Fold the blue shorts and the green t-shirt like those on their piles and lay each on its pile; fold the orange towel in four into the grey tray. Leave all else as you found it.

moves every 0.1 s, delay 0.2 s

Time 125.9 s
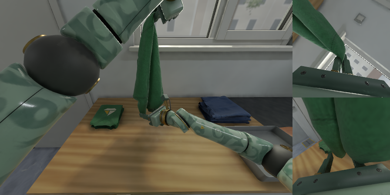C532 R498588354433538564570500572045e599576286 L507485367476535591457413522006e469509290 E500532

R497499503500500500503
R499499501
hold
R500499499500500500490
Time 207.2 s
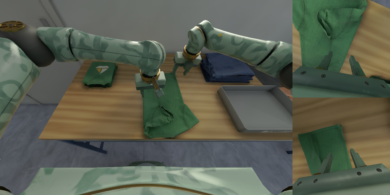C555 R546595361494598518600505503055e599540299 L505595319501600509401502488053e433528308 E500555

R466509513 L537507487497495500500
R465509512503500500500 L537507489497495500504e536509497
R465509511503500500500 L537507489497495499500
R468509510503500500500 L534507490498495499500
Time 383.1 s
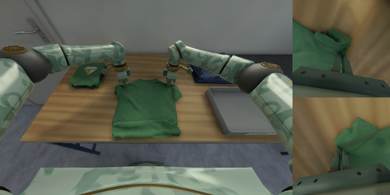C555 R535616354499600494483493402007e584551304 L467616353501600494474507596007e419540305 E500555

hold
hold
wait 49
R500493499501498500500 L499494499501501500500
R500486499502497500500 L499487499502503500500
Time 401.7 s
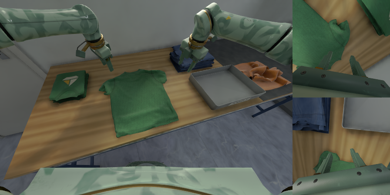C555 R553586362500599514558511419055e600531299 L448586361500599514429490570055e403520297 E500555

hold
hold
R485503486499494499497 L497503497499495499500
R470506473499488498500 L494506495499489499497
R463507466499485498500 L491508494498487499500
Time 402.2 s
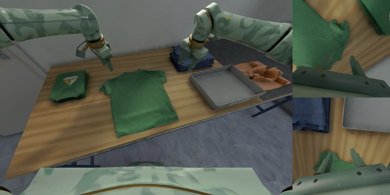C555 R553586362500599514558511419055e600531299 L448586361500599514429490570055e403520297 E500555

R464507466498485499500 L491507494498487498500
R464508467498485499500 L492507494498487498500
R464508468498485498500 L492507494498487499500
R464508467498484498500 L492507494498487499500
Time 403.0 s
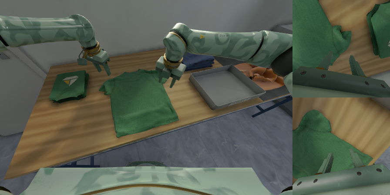C555 R523592335500600510587505450048e591532303 L441592357500600509408496539052e399521295 E500555

R464508467498485498500 L492507494498487499500
R464507467498485499500 L493507494498487498500
R465507468498485499497 L493507494499487498500
R465508468498485498500 L492507494499487499500
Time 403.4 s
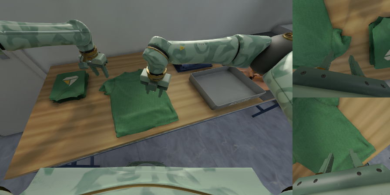C555 R508596321501600507596501471048e579534307 L438596354501600506402499521049e397522293 E500555

R464508467498485498500 L492508494498487499500
R464507467498485499500 L492508494498487498500
R464507468498485499500 L492507495498487498497
R465508468498485499500 L493507495498488498500
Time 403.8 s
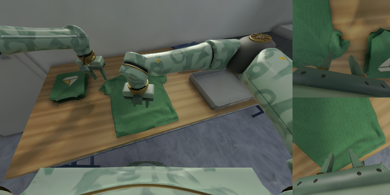C555 R493599308503600505600498493045e563535309 L435599352502600505400502502049e394523292 E500555

R465508468498485499496 L493507494498488499500e497500498
R464507468498485499500 L492507494498487499500e497497497
R467508470499486499500 L493507494499488498500e496499497
R479512481499491499500 L496511496499492499500e497504498
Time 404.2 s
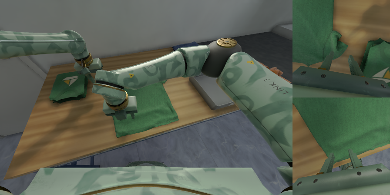C555 R477603294504600502599496515042e545537307 L432603349504600502402504483046e392524290 E500555

R493516493 L499516498
R500517500 L501518501500500500500
R501517501 L501518500
R500517500 L500517499
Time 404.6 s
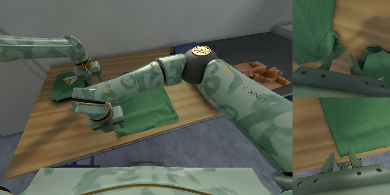C555 R468608285506600501596494529041e534540304 L430608348505600501405505471046e392525290 E500555

R500516499 L500516499
R501510499 L500510500
R501503500
hold
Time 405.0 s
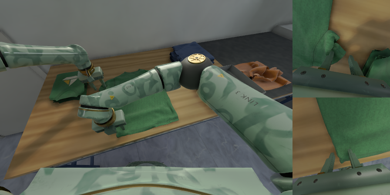C555 R468615285506600501596494529041e534545303 L430615348505600501404505471046e392529291 E500555

hold
R501501501500500500496 L501501500500500500494
R502501501500500499491 L503501501500500499489
R503501501
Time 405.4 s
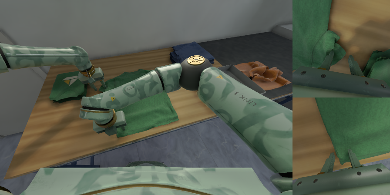C555 R468616286505600501596495529041e534545303 L430616348505600502404505471046e392530291 E500555

R503501501501500499490 L504500501501500499494
R504501501501500499490 L504500501501500498500
R503501501500500499497 L504500501500500498490
R503501501500500498490 L503501501500500499490
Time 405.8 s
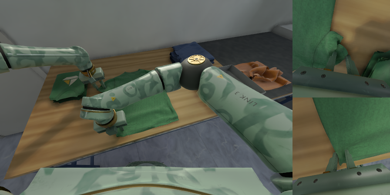C555 R469616286506600502596494529023e534545303 L431616348506600502405507471029e393530292 E500555

R503501501500500499495 L503500501500500499497
R503501501501500499505 L503500501
R504501501 L503501501501500499494
R504501501500501499492 L503501500
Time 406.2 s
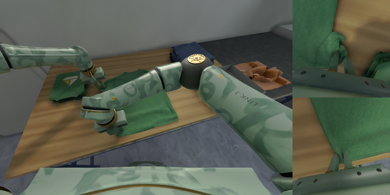C555 R470616286508600502595492529018e534544303 L432616349508600502405508471017e393530292 E500555

R504501501500501498500 L503500500500500499497
R503501501500500498496 L503501501500500499500
R503501501 L503501501
hold
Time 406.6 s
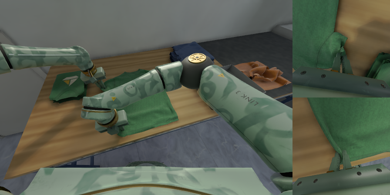C555 R471616286510600503595490528008e534544304 L433616349509600503405510471007e393530292 E500555

hold
R501501500500500500495 L500501499500500500495
hold
hold
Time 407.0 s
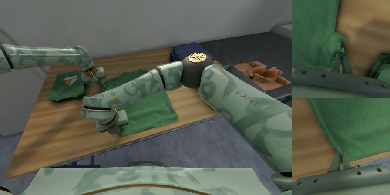C555 R471616287510599503595490528003e534544304 L434616349510599503405510471003e393531292 E500555

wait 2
R501497500500500501500 L496490502
R501493500500500502500 L493478504501501501500
R502490500500500503500 L492471505
R502488500499500503500 L494471504501500501500
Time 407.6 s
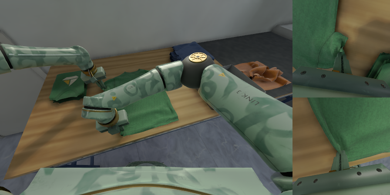C555 R472615287509600503595490529003e535543304 L433615349510599503405510471003e393530291 E500555

R504488501499500503500 L503472505501500502500
R506489501499500503500 L513472505502500502500
R507489501499500503500 L519471505502500502500e512482506
R507489501499500503500 L520472505e513481505
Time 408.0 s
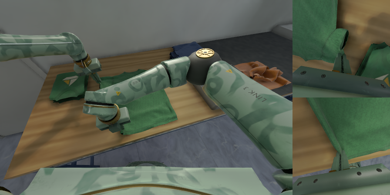C555 R473611287505600502596494529003e539541305 L431603352508600505405509472003e392524290 E500555

R507492501499500503500 L519478505501500501500
R506494502499500503500 L519484505501500501500
R506495502499500502500 L519487505501500501500
R507495502499500502500 L520487505501500501500
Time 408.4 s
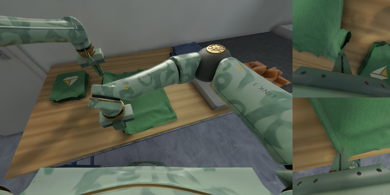C555 R476607288500600501596499529003e544540307 L439592354506600507404508472003e397518292 E500555

R507495501499500502500 L520487505502500501500
R507495501499500502500 L520488505
R507496501500500503500 L520491505501500501500
R508498502500500503500 L522494506501500501500
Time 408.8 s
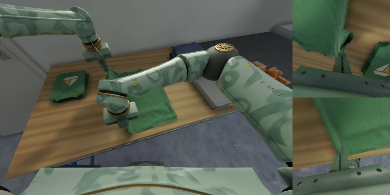C555 R478605289497600499596503528003e549540308 L448587357505599509404507472003e403515295 E500555

R508498502499500502500 L523496506501500501500
R508498502499500502500 L523496506501500501500
R508498501499500502500 L523496506502500501500
R507498501499500502500 L521496505
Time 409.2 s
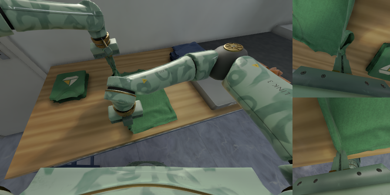C555 R481604290493600498596507528003e555540309 L457584359503599510404506472003e410513299 E500555

R505499501 L513497503
L504499501
hold
hold
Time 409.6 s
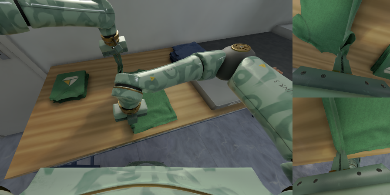C555 R484603291491600497595510529003e559541309 L465582362502599512404505472003e417513301 E500555

R500499499
L501499499
hold
hold
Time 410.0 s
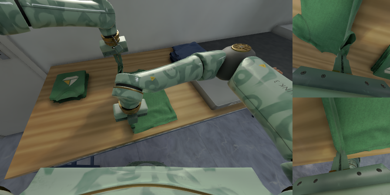C555 R484603291491600497595509528003e559541309 L465582362502599512404506472003e417513301 E500555

hold
R503500501500500501500 L509502502500500501500
R506501501500500502500 L518504505501500501500
R509502502499500503500 L523505506501500502500
R508501502499500503500 L522504506
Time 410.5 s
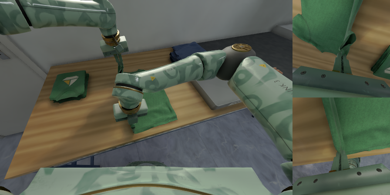C555 R485603291491600497595510528003e560541309 L467583362502599512404505472003e419513302 E500555

R507501502499500503500 L522505506502500501500
R507501501 L522506506
R508503501500500503500 L523510506502499501500
R509505502499500503500 L524516506e527510504
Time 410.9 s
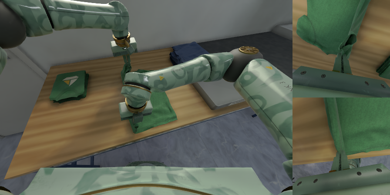C555 R488604292487599496595514528003e566543309 L476585365500599513404504472003e429515305 E500555

R509506502499500503500 L525519507502500502500
R508506502499500504500 L525519507
R507506501499500504500 L520520505502500501500
R505506501499500503500 L514521504502500501500
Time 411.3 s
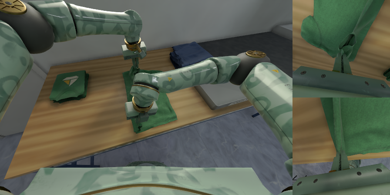C555 R492606293483598495594518528003e572545308 L486591368498599515404502471003e440520307 E500555

R504506501499500502500 L511521503502500501500
R503507501499500502500 L511521503502500501500
R503507500500500503500 L508519502502500501500
R502506500500500503500 L505518501
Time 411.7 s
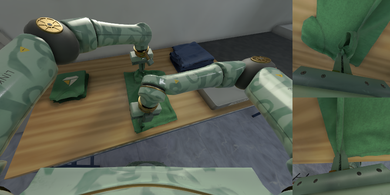C555 R494609294478597493593523528003e578548306 L493600370496598517404501471003e450528307 E500555

R501505500499500502500 L503517500501500501500
R500505499499500502500 L502516500
R500503499 L502510500501500501500
hold
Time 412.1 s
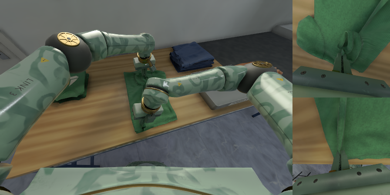C555 R495612294475596492592526528003e581551305 L496608371495598519404500471003e454534307 E500555

hold
hold
hold
R502500500500500499510 L501500500500500500510
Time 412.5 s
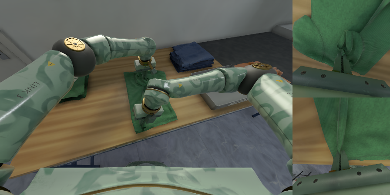C555 R495613294473596492592528528003e582552305 L496611371494598520404500472003e455536307 E500555

R503499501500500499517 L503500500500500500517
R503499501 L505500500
R504499501501500499510 L505499501500500500510
R504499500 L505499501
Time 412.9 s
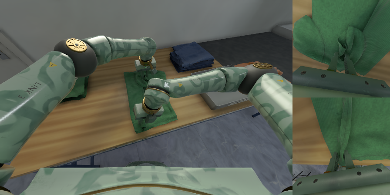C555 R496613294474596492592527528020e582552305 L497611371494598520404500472020e456536307 E500555

R503499500500500499510 L504499501500500500510
R503500500500500499500 L504499501
R504498501501500498503 L504498501
R505489501501500496500 L504490500501500498500
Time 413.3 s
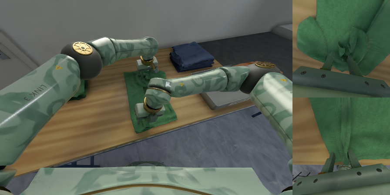C555 R497612294476597493593525528040e583551305 L499611372494598520404500472040e459538306 E500555

R505479500502500494500 L504481500501500496505
R505473500502500493500 L503475501501500495500
R507474503502500493500 L502476499501501496500e488480502
R518478512501500495500 L497480495500500498500e484478501
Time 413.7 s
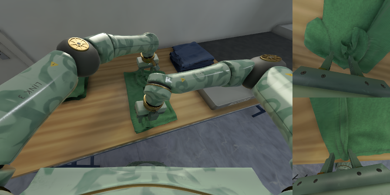C555 R499607295482598495594519528043e582546306 L501606373497598521404504471045e458536306 E500555

R529482522501500496503 L491484489498500500500
R534484527501500497500 L488485487
R534484528501500497500 L487485486497500501500
R534484527501500497500 L487486486497500501500
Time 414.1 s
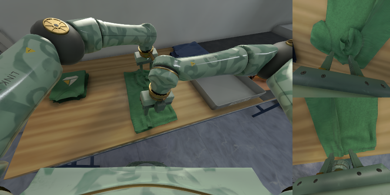C555 R508597302489599497595512528046e585536305 L499598370500598520404506472045e452527307 E500555

R535484527501500496500 L488486486497500501500
R534484527501500496500 L488486486497500501500
R534484528501500497500 L487486486497500501500
R534484527501500497500 L487486486497500501500
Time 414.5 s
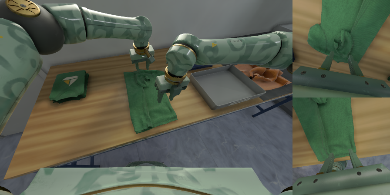C555 R523591314493600498596507528046e597529301 L493592364499599517404504472045e444520307 E500555

R534484527501500497500 L488485486497500501500
R535484527501500496500 L488486486497500501500
R532485526 L488487487497500501500
R520490516501500498500 L493491492
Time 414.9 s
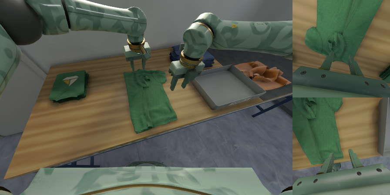C555 R538584326497600499596503529046e604524296 L488586358498599513404501471045e437514305 E500555

hold
L500500499499500500500
hold
hold
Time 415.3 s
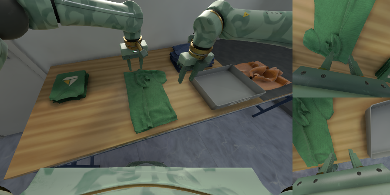C555 R545581331500600500596500529046e607521293 L486583355497599511404500471045e434511304 E500555

hold
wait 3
R499500499
hold
hold
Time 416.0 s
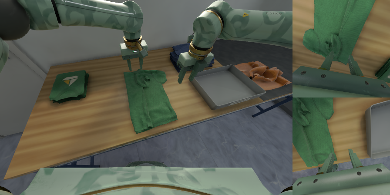C555 R545581331500600500596500529046e607521293 L486583355497599510404500471045e434511304 E500555

hold
B500498503
B500492513
B500483527
B501475541
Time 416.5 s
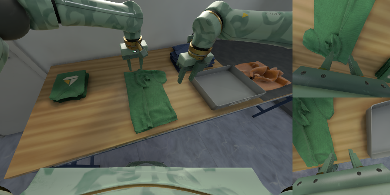C555 R545581331500600500596500529046e607521293 L486583355497599510404500471045e434511304 E500555

B502468553
R501500500 B503461563
B503457570
B503454574
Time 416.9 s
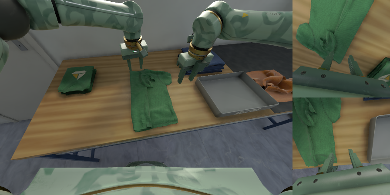C555 R545581331500600500596500529046e607521291 L486583355497599510404500471045e434511306 E500555

B503453575
B503454574
B503458569
B503463561
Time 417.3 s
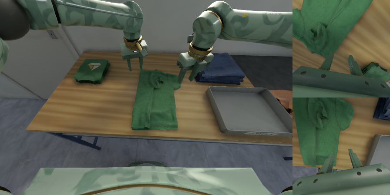C555 R545581331500600500596500529046e606521290 L486583356497599510404500471045e434511306 E500555

B502468552
B501476539
B500484525
B500493511
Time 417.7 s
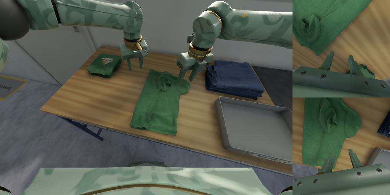C555 R545581331500600500596500529046e606521292 L486583355497599510404500471045e434511305 E500555

hold
hold
hold
hold
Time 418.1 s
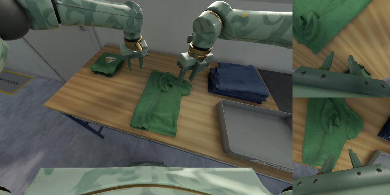C555 R545581331500600500596500529046e607521293 L486583355497599510404500471045e434511304 E500555

R502501501500501500500 L502500494500507500500
R503502502500503500500 L504501488500515501500
R504502503500503500500 L505501486499518501500
R504502503500503500500 L505500486499518501500
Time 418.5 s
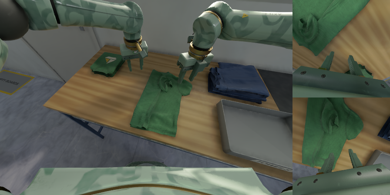C555 R545581332500600500596500527046e607521293 L486583354498599510402500478045e433511304 E500555

R504502503500503501500 L505501486499518500500
R504502503500504501500 L504501486499518500500
R504502503500504500500 L504501486500518501500
R504503503501503500500 L504501486500517501500
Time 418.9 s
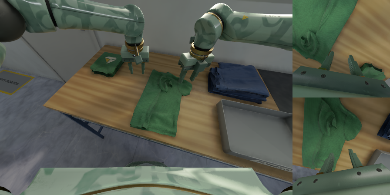C555 R547582333499600500597501523046e608522293 L489584348499600509400499505045e431512304 E500555

R504503502501503500500 L505501486499517501500
R504502502500503500500 L505500486499518501497
R504502503500503500500 L505501486499518501500
R504502503500503500500 L505501486499518500500
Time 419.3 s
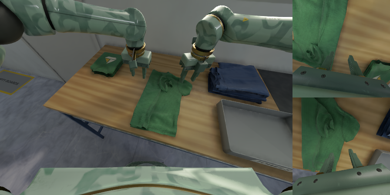C555 R549584335499600500598501518046e609523292 L491585343500600508405497531044e429513304 E500555

R504502503500503501500 L505501486499518501500
R504502503500503501500 L505501486500517501500
R504502503500504500500 L505501486500517501500
R504502503500504500500 L504501486499518500500
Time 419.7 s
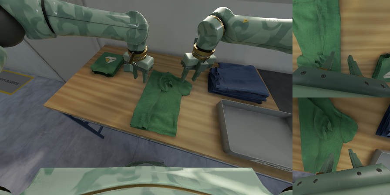C555 R551585336498600500599502513046e609524292 L493585337501600507417497555042e428514304 E500555

R504503503500503500500 L504501486499518500500
R504503503500503500500 L505501486499518501500
R504502502500503500500 L505500486499518501500
R504502502500503500500 L505501485499518501500
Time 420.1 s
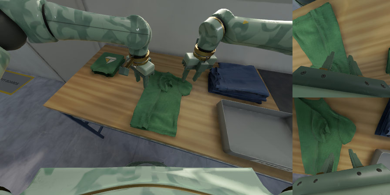C555 R553586338498600500600502508046e610525292 L495586331502600506434497575042e427516305 E500555

R504502503501503500500 L504502486500517501500
R504502503501503501500 L505501486500517501500
R504502503500504501500 L505501486499518501500
R504502503500504500500 L505501486499518501500
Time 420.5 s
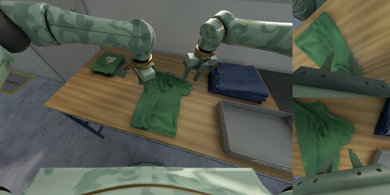C555 R554587339498600501600502504046e610525292 L497587325501600504456497590042e427518305 E500555

R504503503500503500500 L504501486499518500500
R504503503500503500500 L504501486499518500500
R504502503500503500500 L504501486499517501500
R504502503500503500500 L505501486500517501500
